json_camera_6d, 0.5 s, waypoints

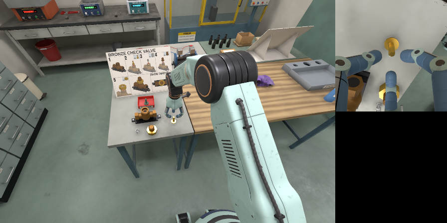R 35 16 837, 0 64 77, 1 77 -64, 32, tips 0 -24 146, 21 12 146, -21 12 146. Camera 1534, 0 -63 -77
{"arm": {"position": [0.035, 0.016, 0.837], "rotation": [1.000, -0.010, 0.007, 0.012, 0.770, -0.637], "gripper": 0.032, "thumb": [0.000, -0.024, 0.146], "index": [0.021, 0.012, 0.146], "middle": [-0.021, 0.012, 0.146]}}

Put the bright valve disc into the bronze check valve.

{"arm": {"position": [0.037, 0.021, 0.842], "rotation": [1.000, -0.004, 0.000, 0.003, 0.770, -0.639], "gripper": 0.031, "thumb": [0.000, -0.022, 0.146], "index": [0.020, 0.011, 0.146], "middle": [-0.019, 0.011, 0.146]}}
